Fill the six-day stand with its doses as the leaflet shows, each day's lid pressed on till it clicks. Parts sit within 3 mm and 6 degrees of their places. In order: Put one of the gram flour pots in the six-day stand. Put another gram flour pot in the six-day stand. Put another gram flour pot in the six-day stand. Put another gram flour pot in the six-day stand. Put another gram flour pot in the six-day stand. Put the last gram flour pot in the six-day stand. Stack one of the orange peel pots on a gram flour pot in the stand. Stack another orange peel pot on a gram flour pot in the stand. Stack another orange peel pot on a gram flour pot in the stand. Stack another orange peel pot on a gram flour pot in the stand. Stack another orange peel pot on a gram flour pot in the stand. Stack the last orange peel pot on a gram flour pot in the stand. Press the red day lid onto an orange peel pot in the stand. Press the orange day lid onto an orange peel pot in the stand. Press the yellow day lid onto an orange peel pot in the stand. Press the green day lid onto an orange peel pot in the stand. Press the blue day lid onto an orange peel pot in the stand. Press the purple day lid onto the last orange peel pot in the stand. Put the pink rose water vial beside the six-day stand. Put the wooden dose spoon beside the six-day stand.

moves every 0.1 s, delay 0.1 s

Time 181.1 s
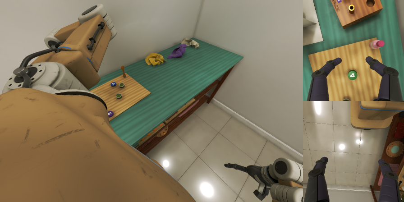C552 R606656258500600500433500575126t500426646i500574647e565604204 L393621359476596486447499585062t500540646i500461647e456531356 E548551

L541521519500488500500
L534521515500490500500
L524519510500492499500
L512511505
L503502501501499500500
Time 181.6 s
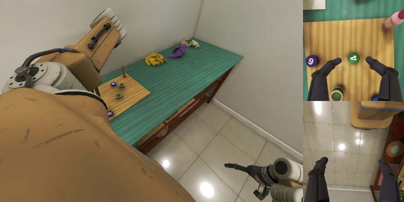C552 R606655258500600500433500575126t500426646i500574647e565604204 L410633367480596481432500574062t500540646i500461647e464534356 E548551

hold
L500498498
L500500499t500495500i500505500
L500509499
L499518498t500495500i500505500
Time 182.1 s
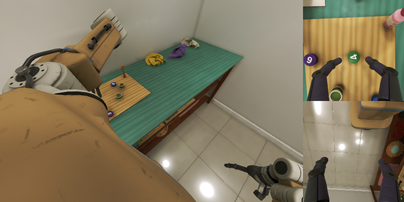C552 R606655258500600500433500575126t500426646i500574647e565604204 L411634368479596481432500573057t500537646i500463647e464534356 E548551

L500522498t500495500i500505500
L500519498t500495500i500505500
L500511499t500495500i500505500
Lt500495500i500505500
Lt500495500i500505500
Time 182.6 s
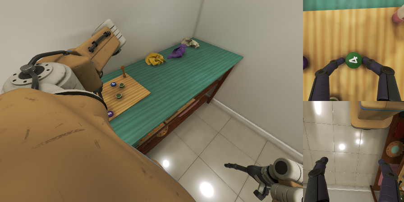C552 R606655258500600500433500575126t500426646i500574647e565604204 L410643367479596481432500573043t500530646i500470647e462541356 E548551

Lt500495500i500505500
Lt500498499i500503499
Lt500495499i500509498
Lt500494498i500511497
hold
L500495498t500493498i500511497
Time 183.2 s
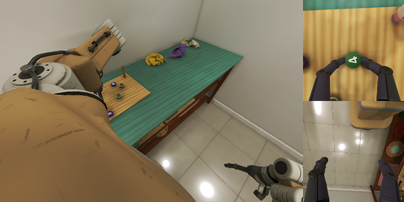C552 R606655258500600500433500575126t500426646i500574647e565604204 L410643367479596481432500573037t500527646i500473646e462541356 E548551

L499482498
L496469496500501500500
L485467485500503500500
L472472475500505500500
L462478468500506500500
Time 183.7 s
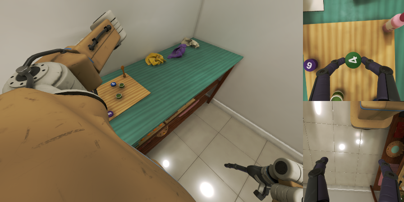C552 R606656258500600500433500575126t500426646i500574647e565604204 L406632364479596483435499576037t500527646i500473646e463535356 E548551

L459484465499506500500
L458487464499507500500
L459488465500507500500
L459488464500507500500
L458488463500507500500
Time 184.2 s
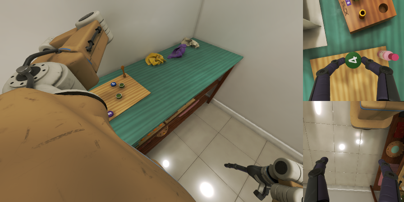C552 R606655258500600500433500575126t500426646i500574647e565604204 L384625346477596485444500583037t500527646i500473646e452535357 E548551

L459489464500507500500
L458490464500507501500
L458491464500507501500
L459492465500507500500
L458494463500507500500
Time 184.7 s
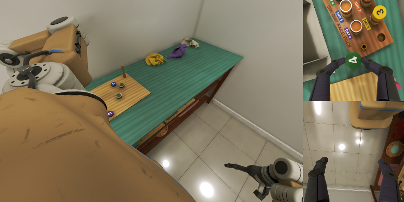C552 R606655258500600500433500575126t500426646i500574647e566604205 L362620328475596488456500590037t500527646i500473646e430537353 E548551

L457495463500507501500
L458497464500507501500
L459497465501507500500
L458498463501507500500
L458499464500507501500
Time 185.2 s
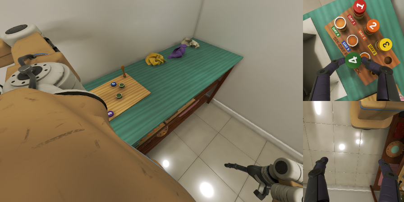C552 R607655258500600500433500575126t500426646i500574647e566604205 L339619309474596491468500595037t500527646i500473646e406538338 E548551

L459501465500507501500
L460502466501507501500
L465506470501506501500
L474509478501505501500
L487506488
